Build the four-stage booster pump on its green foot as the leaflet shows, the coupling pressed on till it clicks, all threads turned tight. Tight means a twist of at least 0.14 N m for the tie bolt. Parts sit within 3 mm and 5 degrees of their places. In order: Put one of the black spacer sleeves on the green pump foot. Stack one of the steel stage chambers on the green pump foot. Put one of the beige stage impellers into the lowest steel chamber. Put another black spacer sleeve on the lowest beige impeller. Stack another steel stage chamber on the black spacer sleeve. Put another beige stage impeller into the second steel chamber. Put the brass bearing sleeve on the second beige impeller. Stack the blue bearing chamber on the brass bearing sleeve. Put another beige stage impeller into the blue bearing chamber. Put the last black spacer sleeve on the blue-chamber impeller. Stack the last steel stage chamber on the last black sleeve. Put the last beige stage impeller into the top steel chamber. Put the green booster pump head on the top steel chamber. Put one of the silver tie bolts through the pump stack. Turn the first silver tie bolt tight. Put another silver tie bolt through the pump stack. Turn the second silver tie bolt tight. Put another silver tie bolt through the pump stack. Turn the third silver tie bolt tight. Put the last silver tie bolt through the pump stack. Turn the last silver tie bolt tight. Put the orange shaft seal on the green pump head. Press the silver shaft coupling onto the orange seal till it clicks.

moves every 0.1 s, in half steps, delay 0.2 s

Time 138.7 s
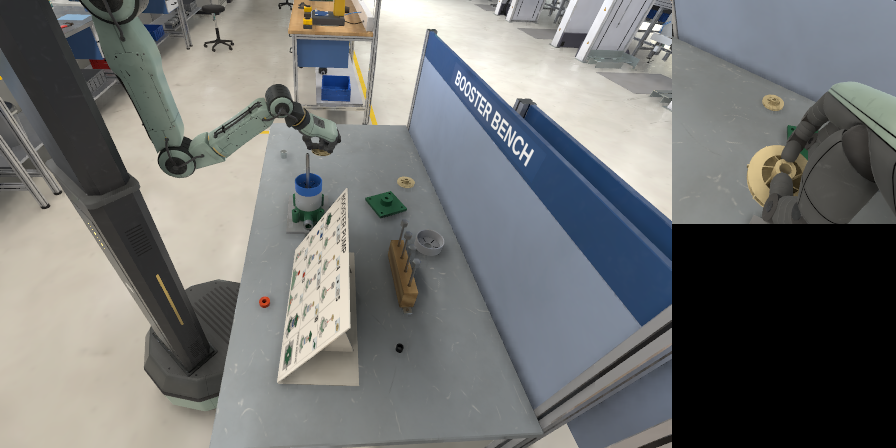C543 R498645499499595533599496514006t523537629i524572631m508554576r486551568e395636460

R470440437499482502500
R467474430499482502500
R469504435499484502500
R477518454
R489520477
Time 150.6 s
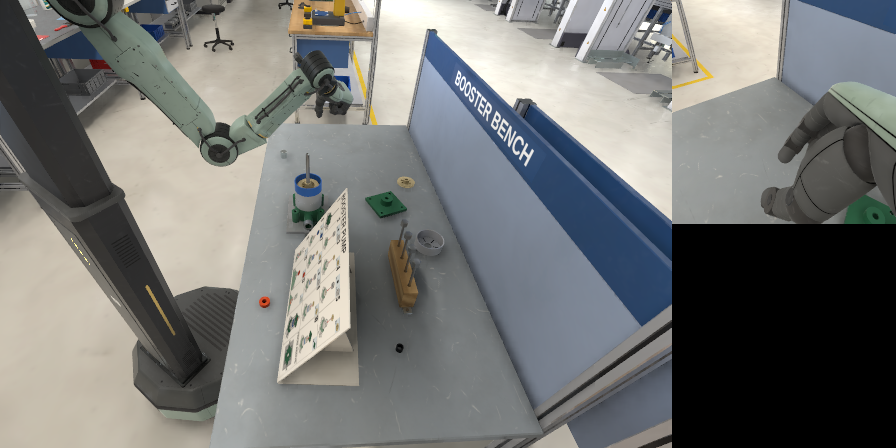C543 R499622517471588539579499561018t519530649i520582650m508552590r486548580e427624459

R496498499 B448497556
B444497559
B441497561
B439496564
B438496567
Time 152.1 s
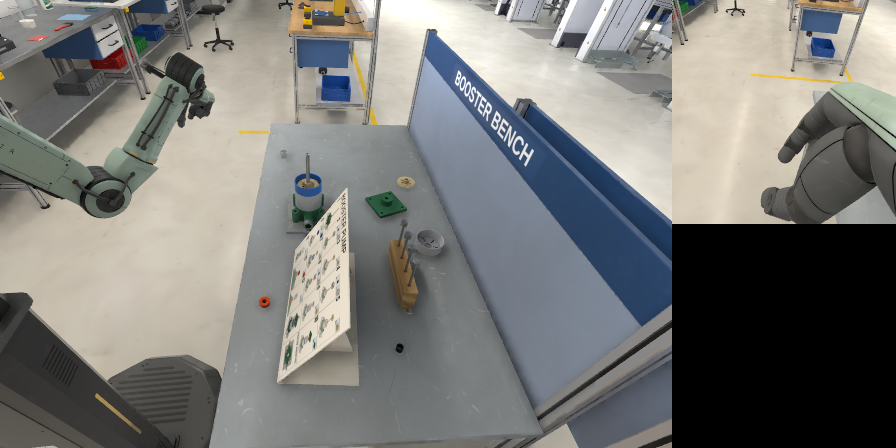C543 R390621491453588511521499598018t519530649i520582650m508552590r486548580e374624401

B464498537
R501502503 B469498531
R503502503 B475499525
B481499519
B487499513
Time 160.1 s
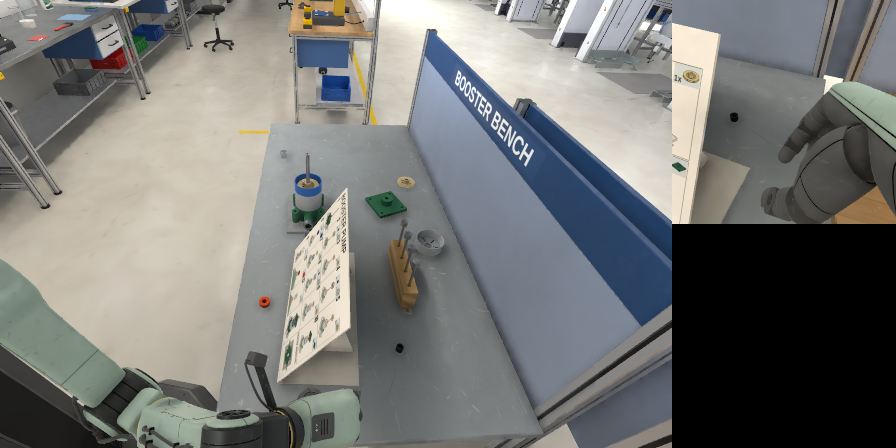C543 R510666308500588548600499502018t519530649i520582650m508552590r486548580e416668303

R524500517502496501500
R550500532506494500500
R571502545508492501500
R582502551511490499500
R587500555511488499500
R587500555511488499500
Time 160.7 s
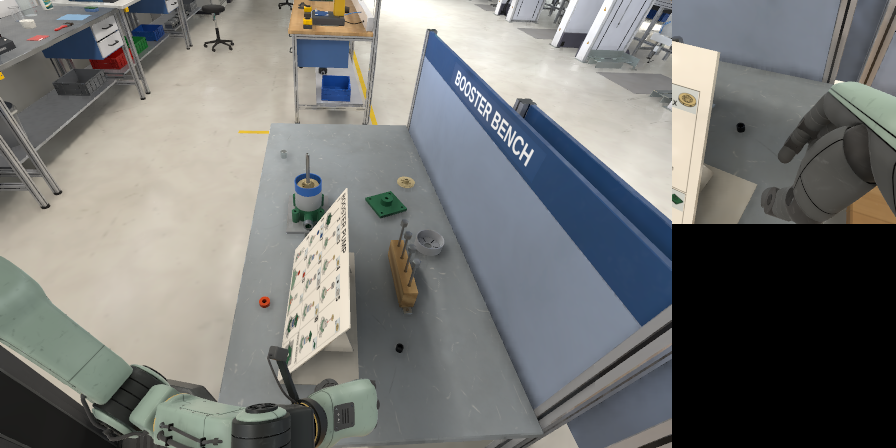C543 R519666314497586552600500506018t519530649i520582650m508552590r486548580e422665304

R589502555509490499500
R587508555509492499500
R574522548509492499500
R562538540509494499500
R552552534507496498500
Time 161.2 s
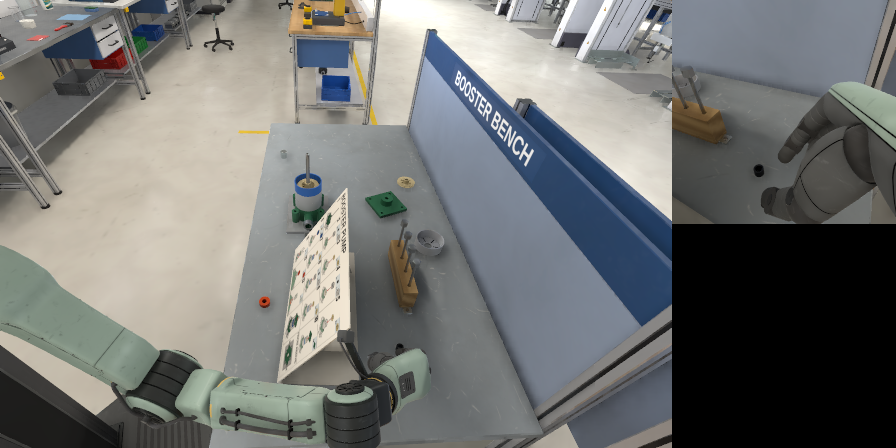C543 R542667330489580559598500518018t519530649i520582650m508552590r486548580e440652306

R542566531504496499500
R529570527
R513562517
R503544509
R499520504
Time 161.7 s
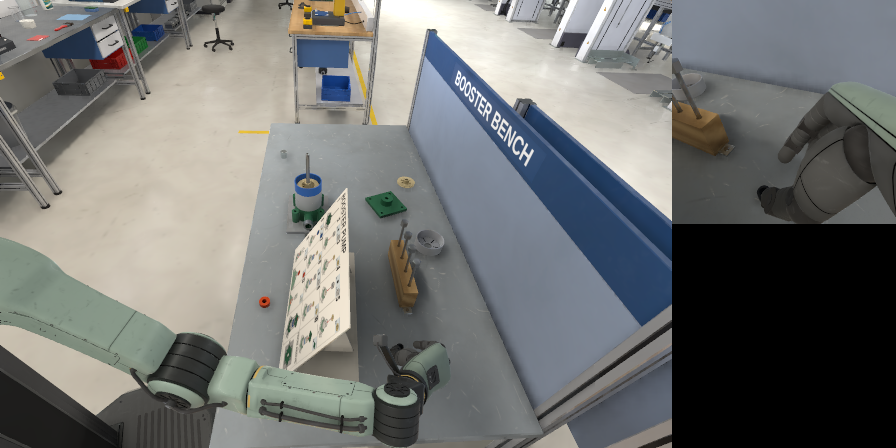C543 R555682340485576563597500524018t519530649i520582650m508552590r486548580e451641309

R499504502
hold
hold
R499520521
R499542542501500498500
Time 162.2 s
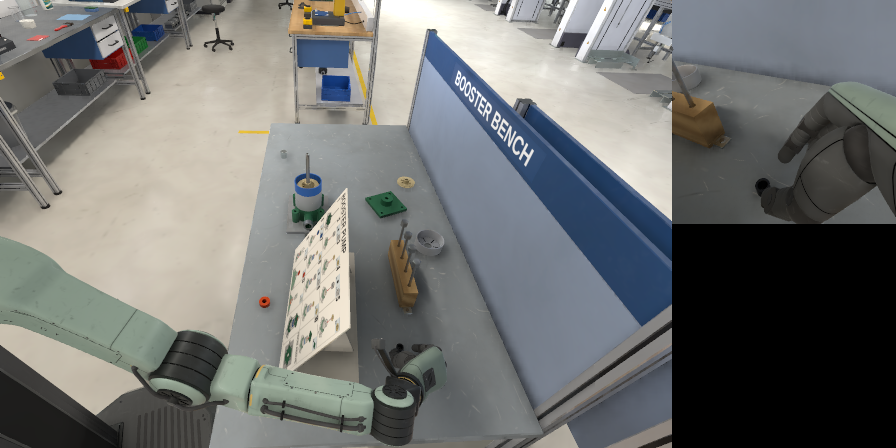C543 R555687341486577563597499523018t519530649i520582650m508552590r486548580e450642309

R498550537
R499544521t500502500i500498500
R499528508t500505500i500494500
R499512502t500505500i501494500
R500504500500500500500t500505500i501494500
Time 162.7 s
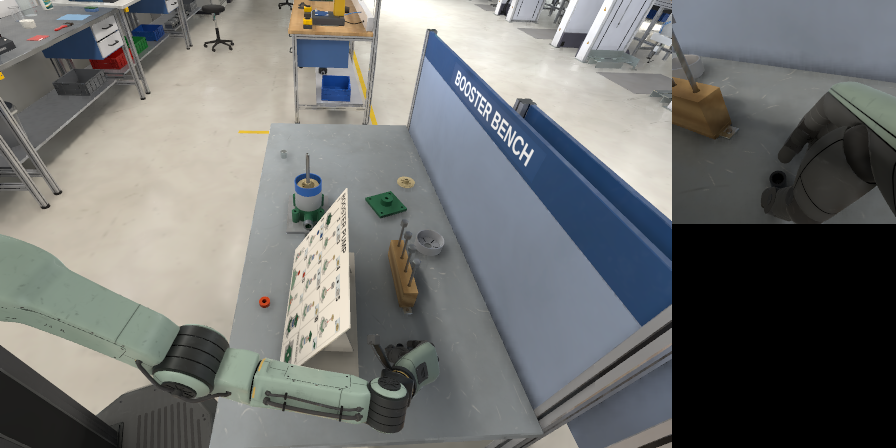C543 R555697348486577563597498523017t519531649i520582650m508552590r486548580e450643313

Rt500505500i501494500
Rt499505500i500494500
Rt499505500i501494500
Rt498506500i500494500
R500502500t499506498i501494498m500500499r500500499
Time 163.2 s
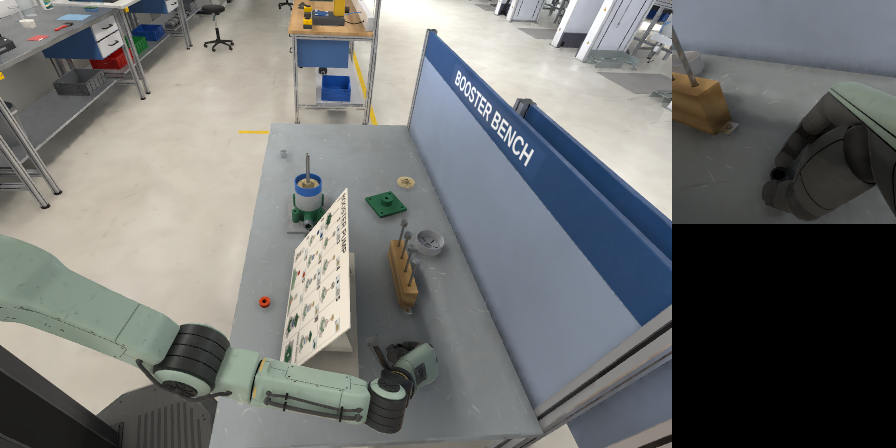C543 R555698349486576563597499523006t521537649i521573650m508552590r486548580e451642313

Rt500511496i502489496m500500497r500500497
Rt500516494i503485494m500499496r500500496
R500498500m500500496
R500474500t500517495i502485495m500500496r500500496
R500444500t500511497i501489496m500500496
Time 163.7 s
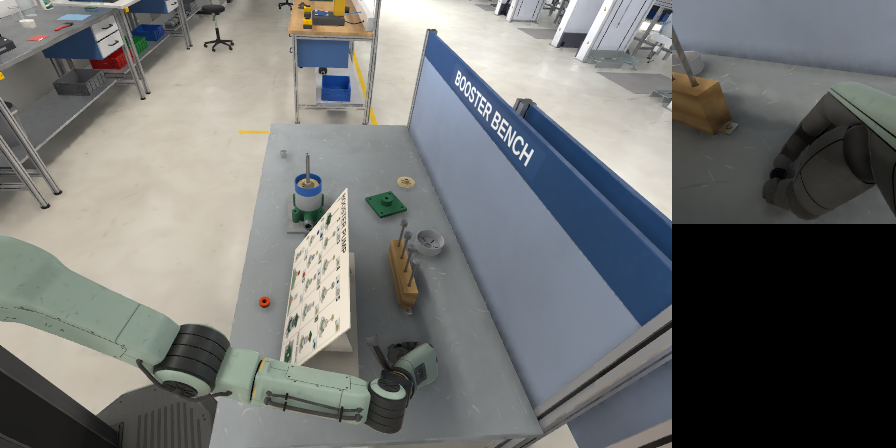C543 R555698349486576563597499523003t521539649i522570650m508552587r486548577e451642313

R500420500t501507498i500493498m500500496r500501497
R497406501t502509498i502491497m500500496r500501497
R494398511t502511498i502490497m500500496r500501497
R489398521t502513497i502488496m500500496r500501497
R485400531t502514496i502487496m500501497r500501497
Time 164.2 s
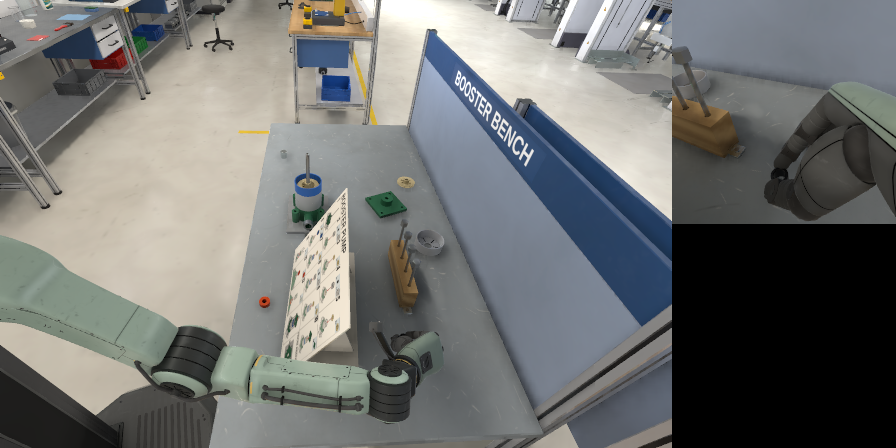C543 R555682349487577563597498523004t520539649i521571650m508552581r486549572e449645313

R481400538t502515495i502485495r500501498
R480402542t502516495i502484495m500502498r500502498
R480402542
R480400542
R479402544
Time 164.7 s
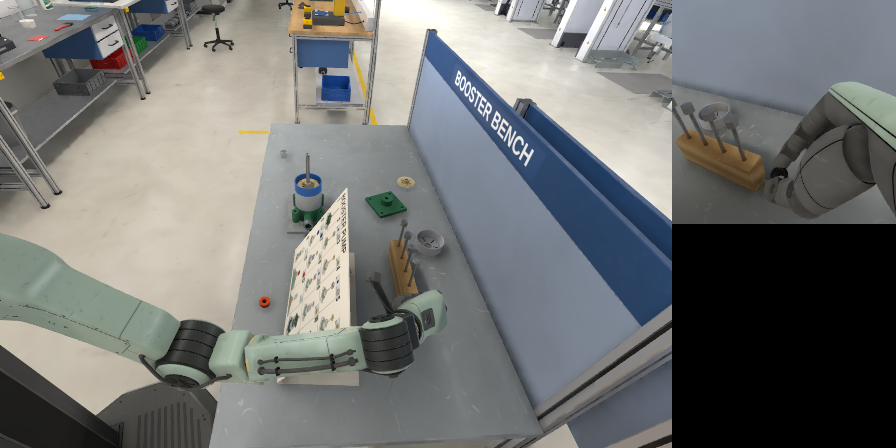C543 R550655357487577563597498523003t520540649i521571650m508553576r486551568e449645317

R475408551
R472414558
R467426567
R461436578
R456454586
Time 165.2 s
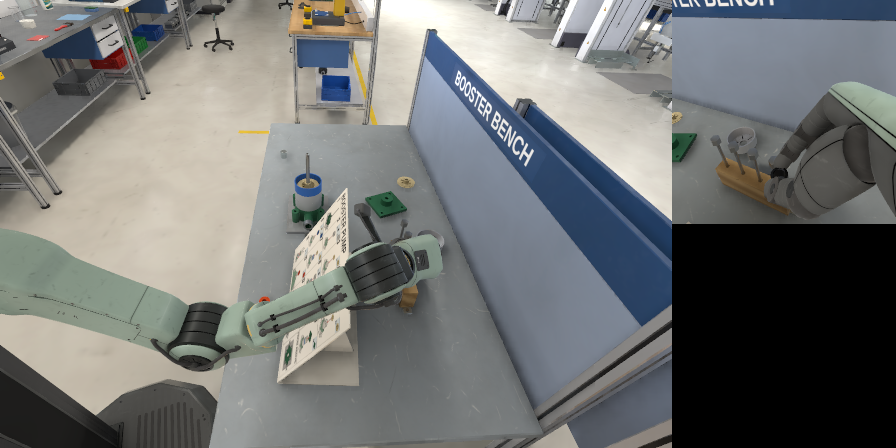C543 R543629370487577563597498523004t520540649i521571651m508554575r486552567e453640323

R454470592
R453486596
R452498598
R452506598t503515495i503484494
R453510596
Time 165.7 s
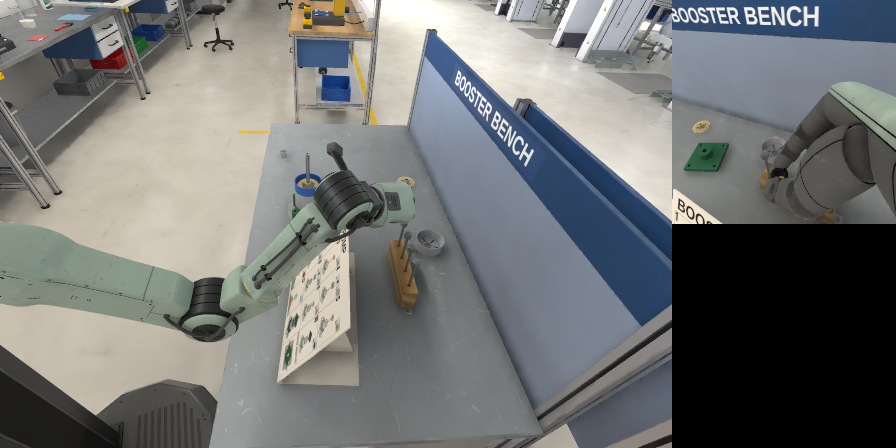C543 R531617393487577563597498523004t520540649i521571651m508554575r486552567e452640337

R451512595
R451512595t503513496i502487495
R450512597t502512497i501489496
R452510598t501507498i500493498
R453510596m500500501
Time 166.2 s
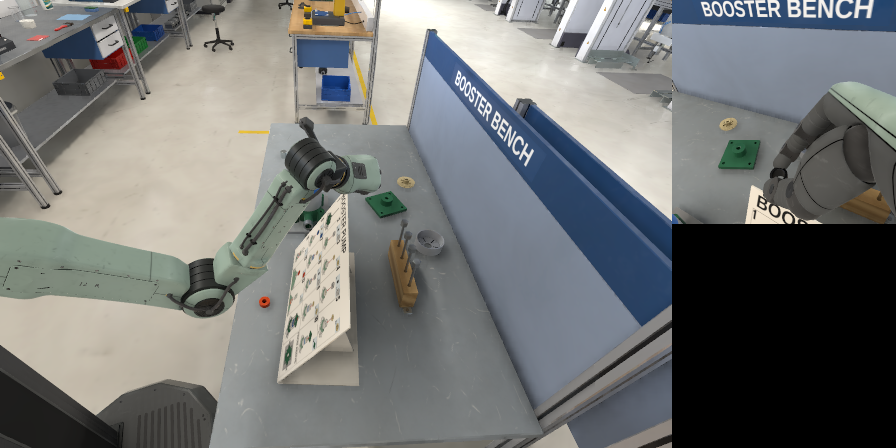C543 R517620420486577563597498523004t521539649i522570650m508554575r486552567e444644352

R451512595i501493498r500500501
R451514595
R453512596
R453512596
R451512595
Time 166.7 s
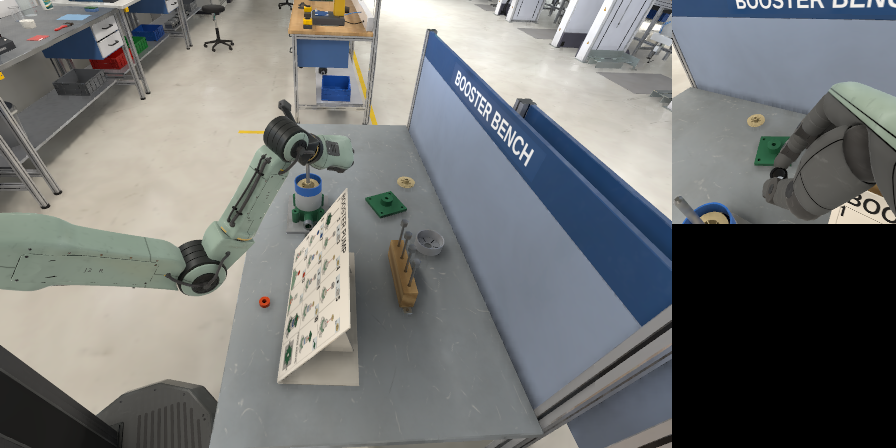C543 R503623446486577563597499523005t522539649i521571650m508554576r486552568e435646367

R453516590t501508498i501492497
R459522579t501510498i501490497
R473524556t501512497i502489496
R485522531t501513496i502487496r500500499
R494514511t501514496i502485495
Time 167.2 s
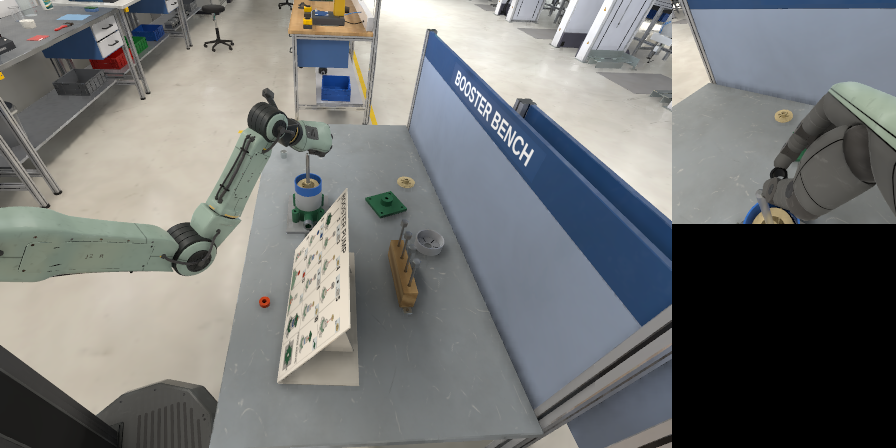C543 R490628471486577563597499524005t522539649i521571650m508554576r486552568e425645379

Rt501509497i502490497m500500499
R501500498t501507498i501492498
Rm500499500
Rr500500501
R502506501
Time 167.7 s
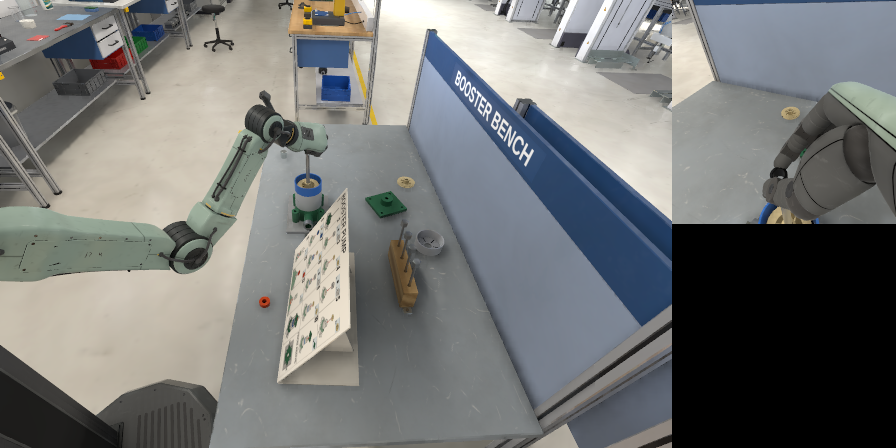C543 R488631475486577563597498523005t522539649i521571650m508554576r486552567e423646380

R502514501
R502522501
R500524500
R500530500
R500538500
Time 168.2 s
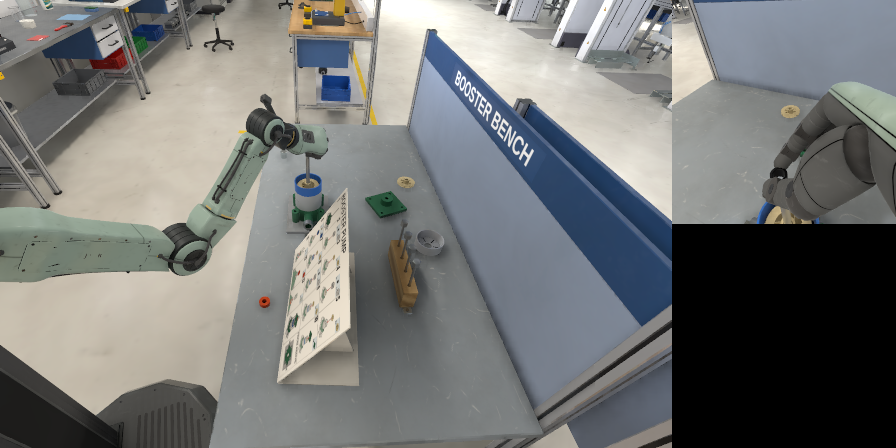C543 R488634475486577563597498523004t522539649i521571650m508553576r486552568e422647379

R500552500
R500564500
R501572498
R501570498
R500558500
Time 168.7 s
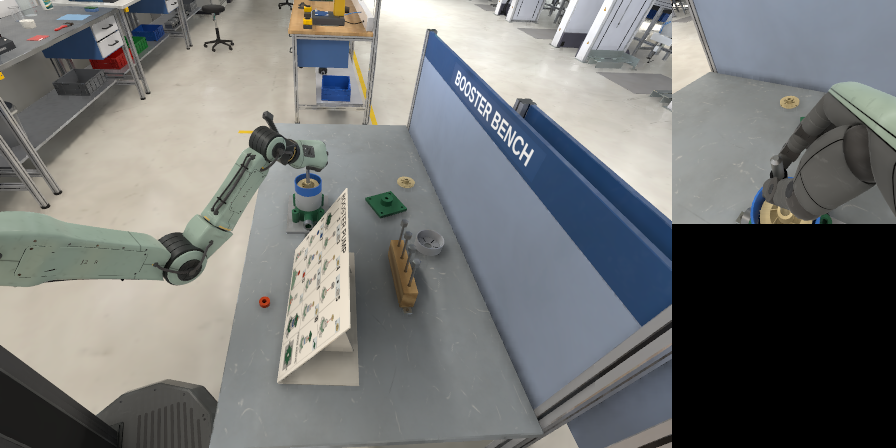C543 R488646476486577563597498523004t522539649i521571650m508553576r486552568e419652375

R500544500
R498530499
R498520499
R500510500
hold
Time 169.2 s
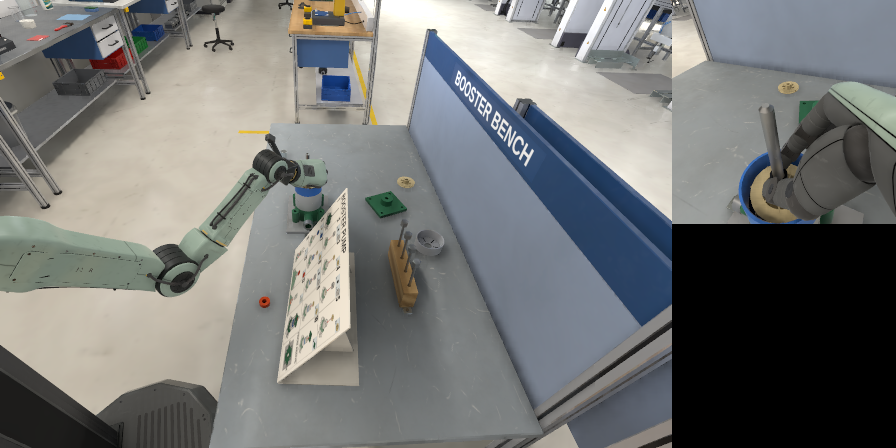C543 R489661475486577563597498524004t522539649i521571650m508553576r486552568e415657371

Rt500508498m500500501
Rt499507499
R500502500500502500500t500506499i501493498m500501500
R500502500500508500500t500502499i500498499m500500499
R498502499500512500500t501500499i500501500
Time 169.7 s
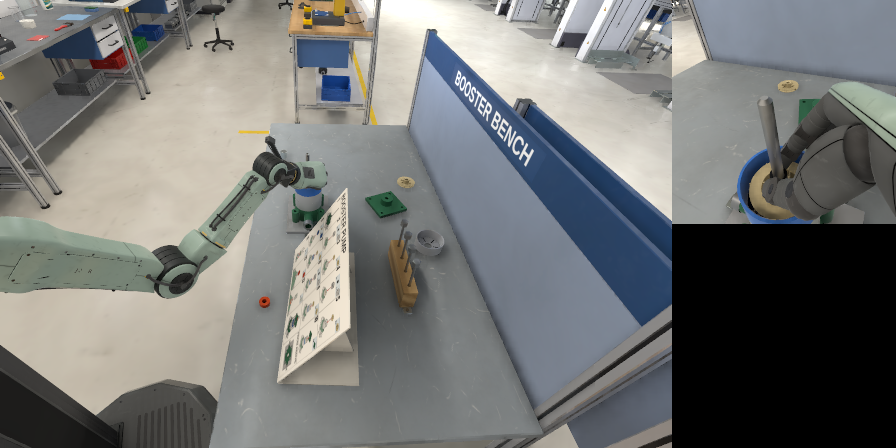C543 R488662475486576563597498523005t522538649i521571650m508553577r486552568e415657371

hold
Rt501499500i500501500
Rt500499500i500501500
R500496500t500497500i500503500
R500480500t499493500i499509500m500499503r500499503
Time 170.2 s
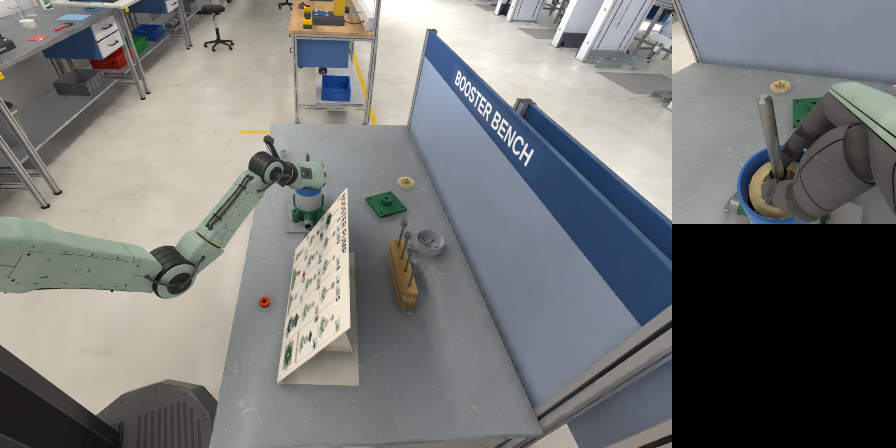C543 R488662475490576564598498518007t522537648i521572651m509554576r486552568e414658371

R501458498t498498500i499503500m500500505r500497507
R502428494t498497500i499504500m500497507r500497508
R502406488t498496500i499504499m499500508r500498507
R505394485t499492500i499508499r500499505
R509398480497502501500t499489500i499510500m500501505
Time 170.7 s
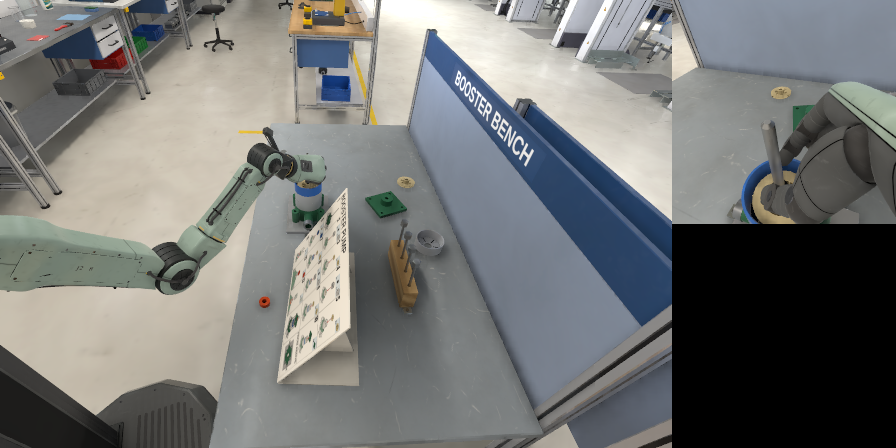C543 R489653475490576564598498518014t521533649i520578651m509552580r486549574e416656373

R529416465497506501500t500488500i500511500m500500503
R551438448498508499500t500488500i500511500m500500503
R568460436498510499500t500488500i500511500
R576476431499514502500t500489500i500511500
R577486429497514501500t500489500i500511500
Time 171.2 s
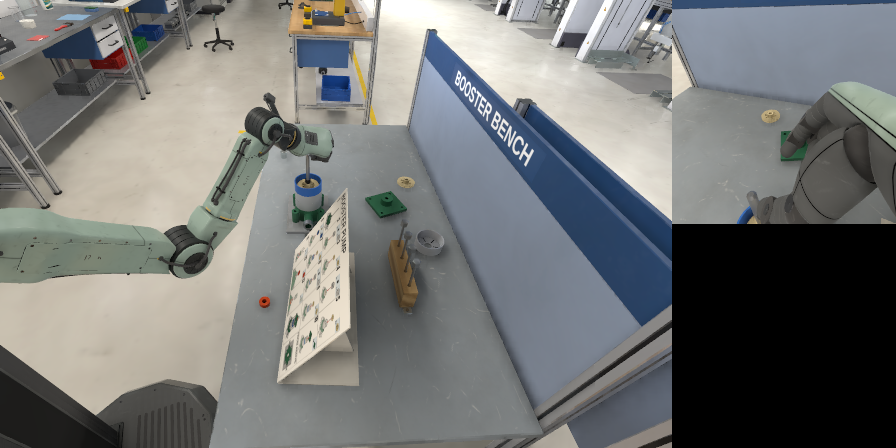C543 R495629467493577563599498513035t520518649i520592650m508552588r486548579e425646377

R576486431498514499500t500489500i500511500
R578486431498514499500t500488500i500511500
R579486429498514499500t500488500i500511500
R577484429498516499500t500490500i500510500
R573488428498516499500t500496500
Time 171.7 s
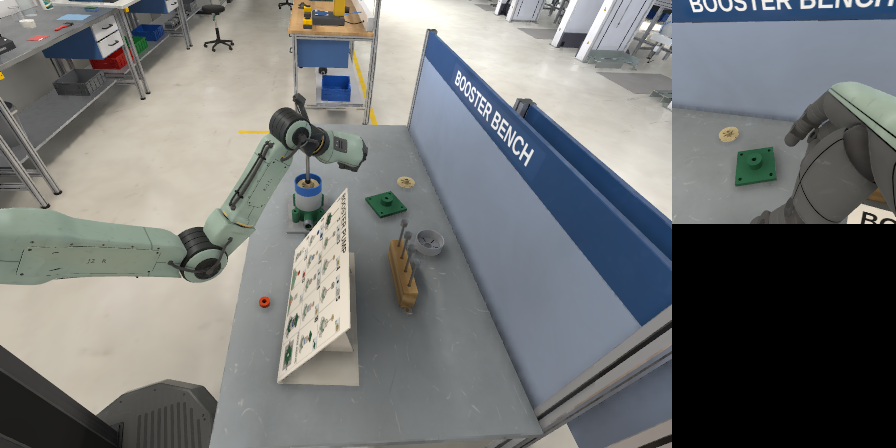C543 R517624448500578563600499501062t519501649i520610650m508552589r486548579e436642371

R567488421496518499500
R558490414496520501500
R548492408497524501500
R539496403498526499500
R525498401496528499500
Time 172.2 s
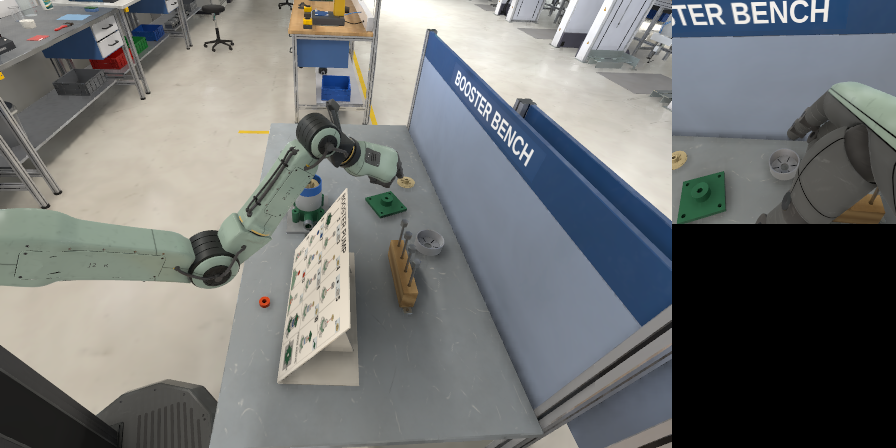C543 R537621427510579560599499485075t519492649i520620650m508552589r486548579e445637363

R513500399496528501500
R501504397497530501500
R491508396497530501500
R485508396497530503500
R482508397497532503500
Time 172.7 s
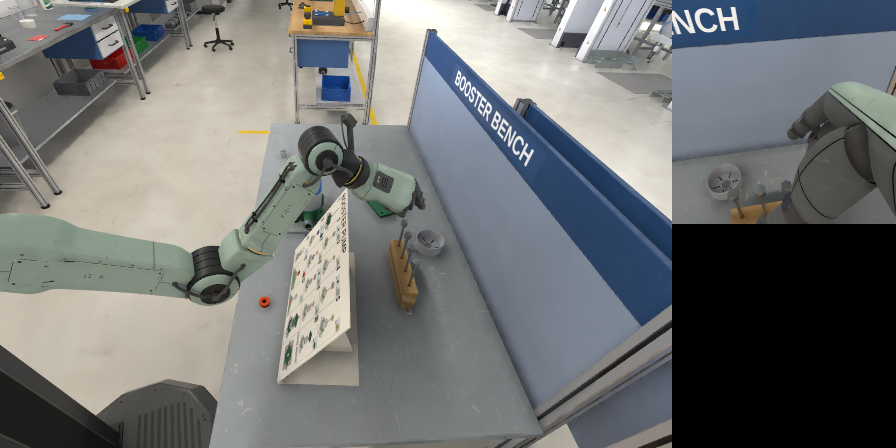C543 R545621399525580554592499460075t519492649i520620650m508552589r486548579e447640354

R481508399495532503500
R479510398495532503500
R479510400497530503500
R481510399497530503500
R481510399497532503500
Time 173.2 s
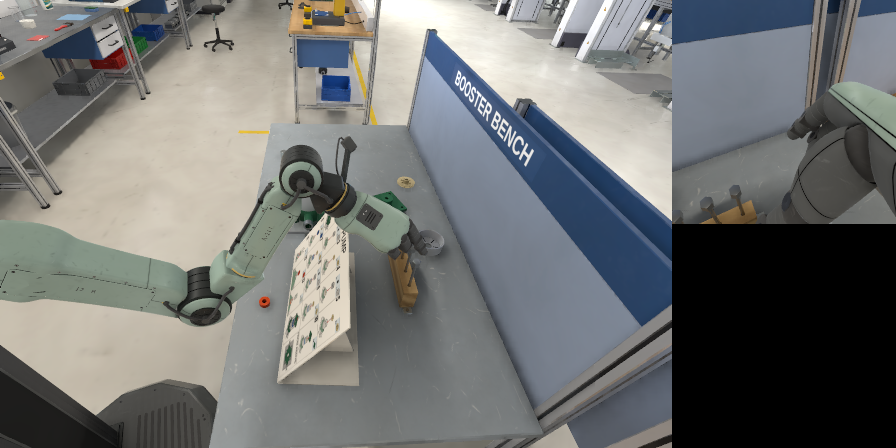C543 R541623370538582543576499435075t519492649i520620650m508552589r486548579e444647346

R481510399499532504500
R481508399499532504500
R481508399497532503500
R482510397497530503500
R482510397498530506500
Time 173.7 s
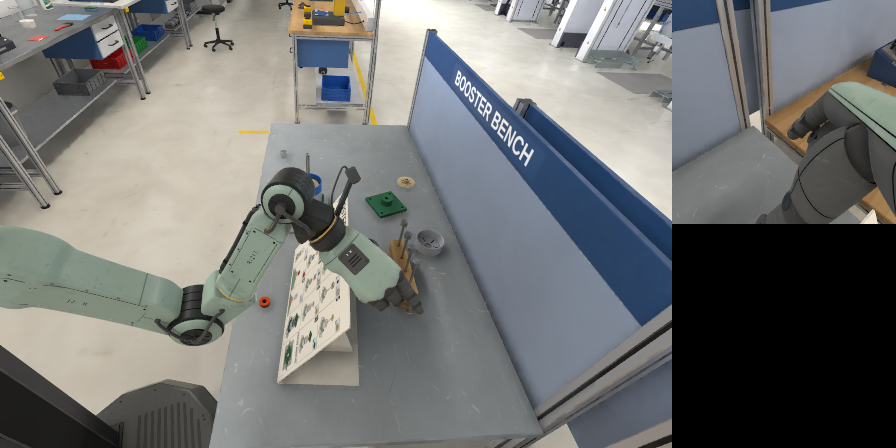C543 R537625341547583529553500415075t519492649i520620650m508552589r486548579e443650338

R484510397499532504500
R483508399499532504500
R483508399499532504500
R483508399497532503500
R484510397499532504500
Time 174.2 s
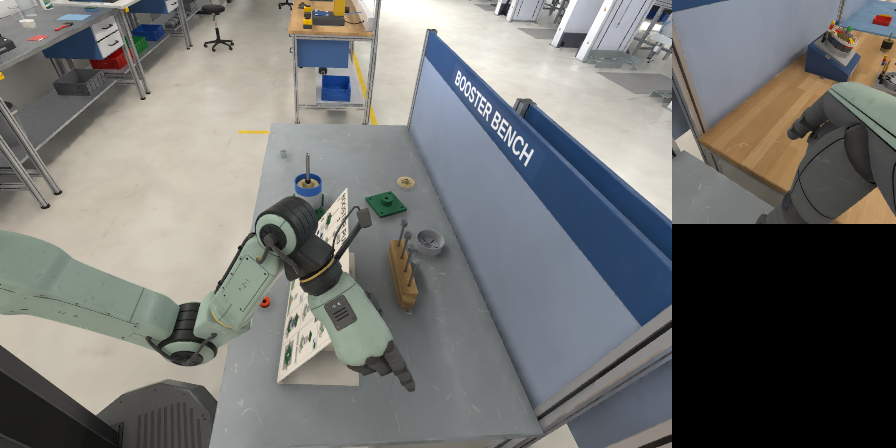C543 R533628314550585516529500404075t519492649i520620650m508552589r486548579e443651328

R484508397499532504500
R484508397499530504500
R483508399499530504500
R484508397499532504500
R486508398499532502500
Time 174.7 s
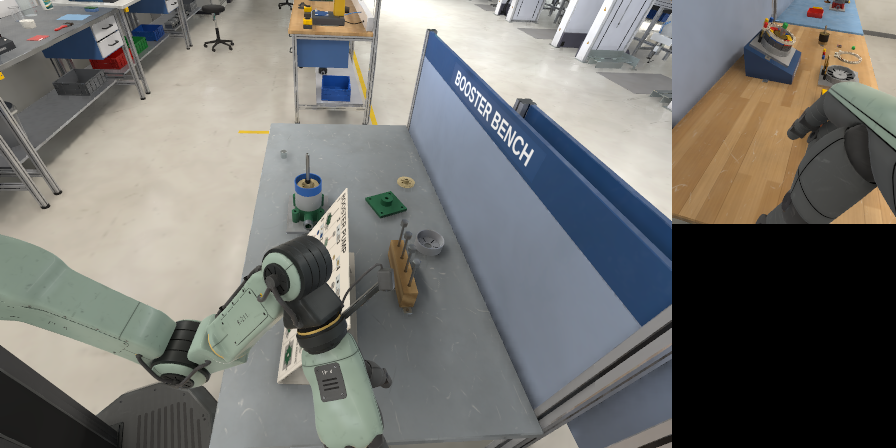C543 R529630282550587499497500400075t519492649i520620650m508552589r486548579e444650318

R486508398499532502500
R483508399501532503500
R484506397501532503500
R484508397499530502500
R486508398499530502500
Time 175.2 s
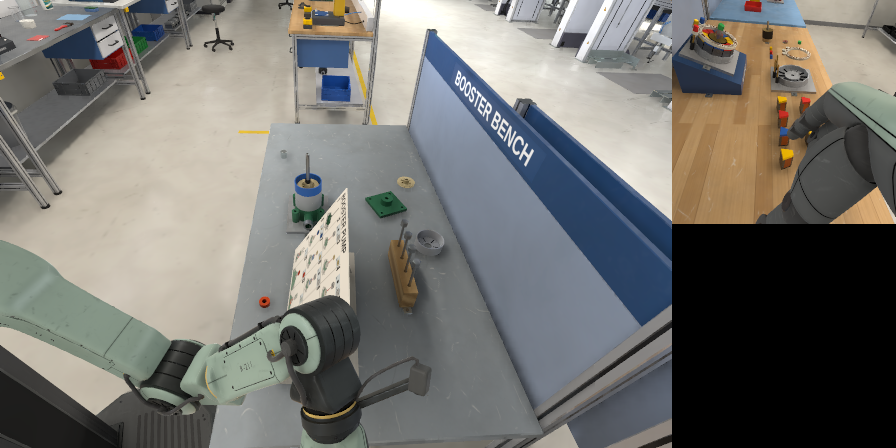C543 R525633253545588485468501405075t519492649i520620650m508552589r486548579e447645306

R484508397501532503500
R484508397501532503500
R486508398501530503500
R486506398501530503500
R485506400501530503500
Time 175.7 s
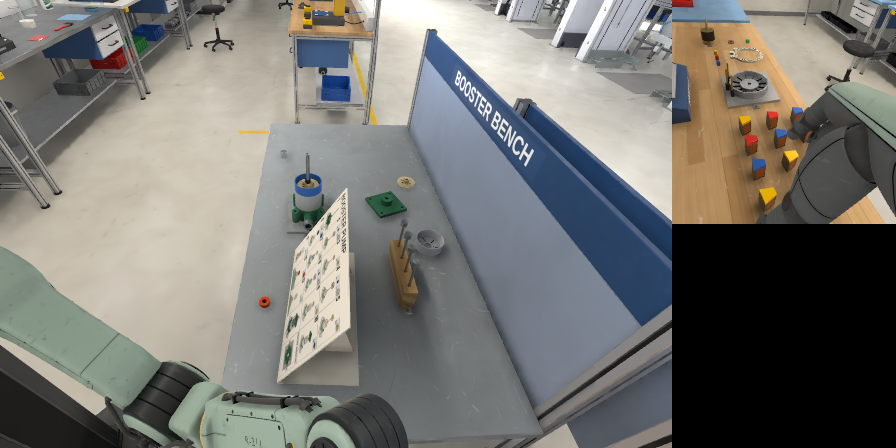C543 R521635224536590474441501419075t519492649i520620650m508552589r486548579e450636292

R488506411500526500500
R491504432500520500500
R495502465500512500500
hold
R501500503
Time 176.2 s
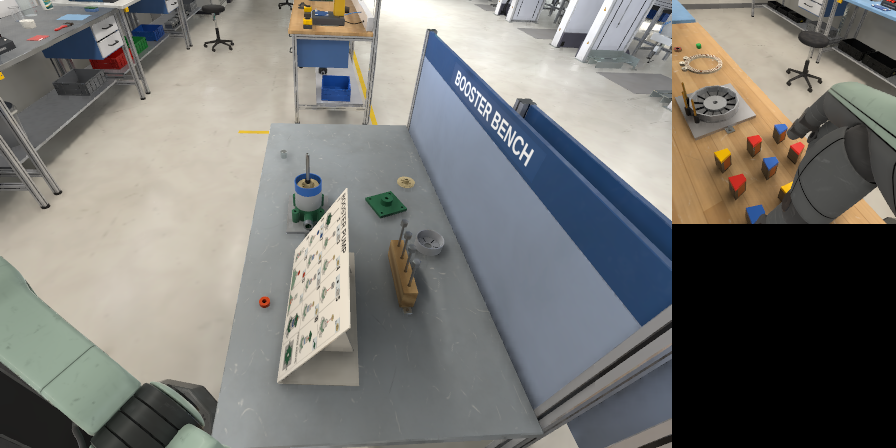C543 R517637198527591468422500437075t519492649i520620650m508552589r486548579e454619278

hold
hold
B500500504
B500500512
B500500522
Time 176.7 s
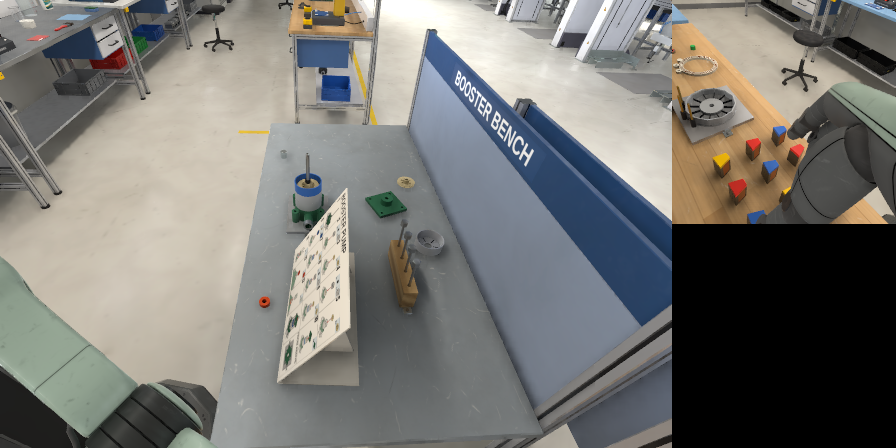C543 R517637197526591467421500438075t519492649i520620650m508552589r486548579e454618277

R501498504 B500500530
B501500537
R501500503 B501500543
B501500550
R501498503 B500500555
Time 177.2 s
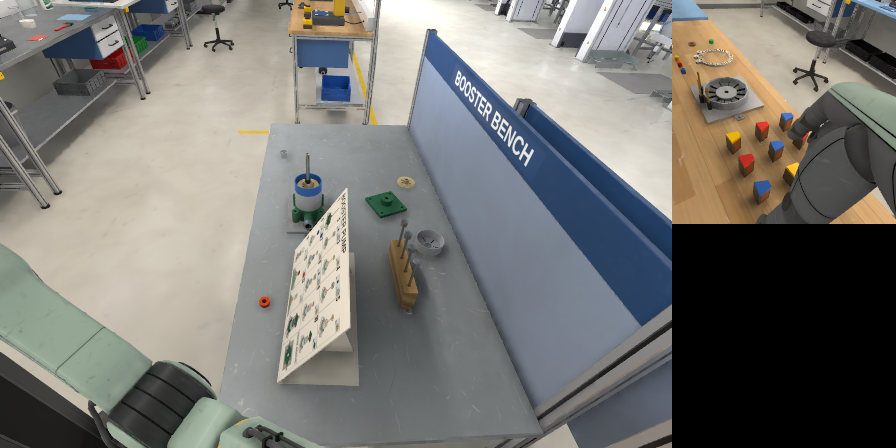C543 R527637213529591470427501431075t519492649i520620650m508552589r486548579e457618287

B500500559
B501500562
B501500565
R501500503500498500500 B501500566
B501500566
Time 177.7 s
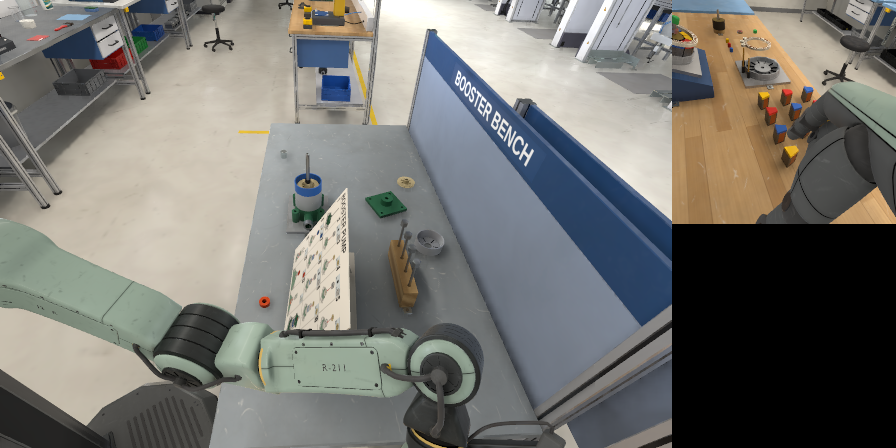C543 R546637252535591476443500418075t519492649i520620650m508552589r486548579e461618310

R498500499 B501500564
B500500561
B500500557
B501500553
B501500548
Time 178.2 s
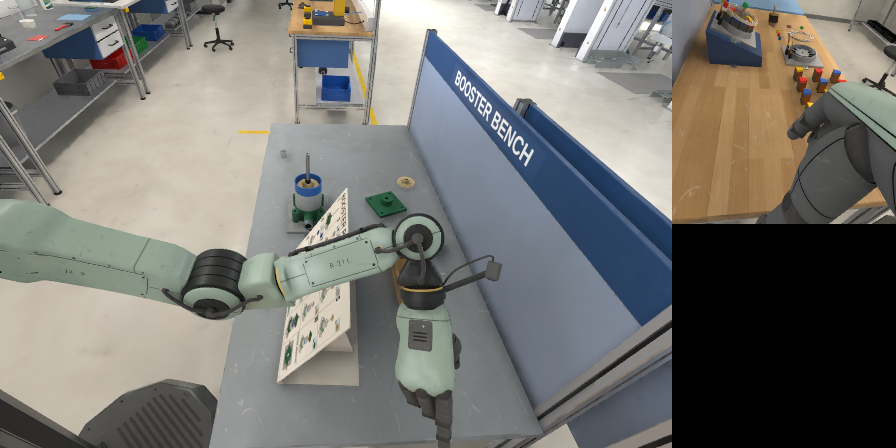C543 R556637302540591486466500406075t519492649i520620650m508552589r486548579e460618337

R500500500 B500500541
B500500534
R499498496 B500500526
B500500518
R501500496500502500500 B500500509
